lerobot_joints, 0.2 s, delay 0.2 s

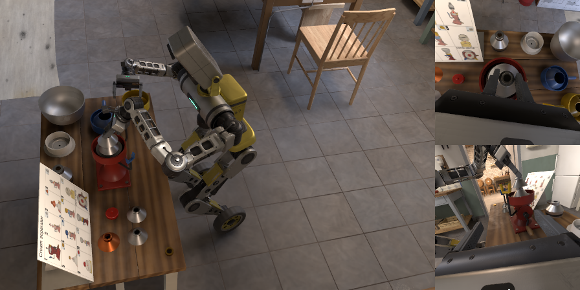R joints -28 39 42 120 -48 77 -70, 312 -287 221, 41 91 -7, 91 -41 5, 110. L joints 91 14 -70 98 -116 88 50, 498 -50 286, 52 -28 -81, -49 -87 -1, 33. Torso joints 233. Base. Camera 802 1161 1643, -39 -53 -76, -86 50 9
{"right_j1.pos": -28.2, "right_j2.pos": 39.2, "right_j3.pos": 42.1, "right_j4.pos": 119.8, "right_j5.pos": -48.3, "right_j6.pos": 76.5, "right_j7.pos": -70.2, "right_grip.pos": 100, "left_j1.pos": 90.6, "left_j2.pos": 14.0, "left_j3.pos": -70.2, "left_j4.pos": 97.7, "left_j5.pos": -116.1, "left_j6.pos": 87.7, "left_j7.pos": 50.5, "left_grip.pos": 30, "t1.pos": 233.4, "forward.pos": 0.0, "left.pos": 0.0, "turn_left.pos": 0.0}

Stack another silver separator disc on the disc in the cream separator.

{"right_j1.pos": -28.2, "right_j2.pos": 39.2, "right_j3.pos": 42.1, "right_j4.pos": 119.8, "right_j5.pos": -48.3, "right_j6.pos": 76.5, "right_j7.pos": -70.2, "right_grip.pos": 100, "left_j1.pos": 86.7, "left_j2.pos": 15.1, "left_j3.pos": -73.0, "left_j4.pos": 99.9, "left_j5.pos": -120.0, "left_j6.pos": 84.9, "left_j7.pos": 52.0, "left_grip.pos": 23, "t1.pos": 233.5, "forward.pos": -0.1, "left.pos": 0.0, "turn_left.pos": 0.0}
